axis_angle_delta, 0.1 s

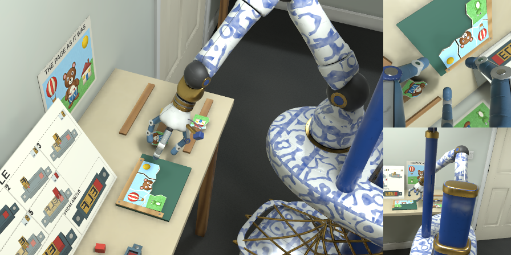R 409 370 77, 13 43 -90, 58 70 42, 70, tips 0 -43 147, 37 21 147, -37 22 147. Camera -217 1093 1164, 41 -56 -72, -78 -63 5

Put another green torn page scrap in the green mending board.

position: 2.7 -3.1 -0.3; rotation: -0.72 -0.04 0.69 15.0; gripper: 7.1; thumb: 0.0 0.0 0.0; index: 0.0 0.1 0.0; middle: 0.0 0.0 0.0
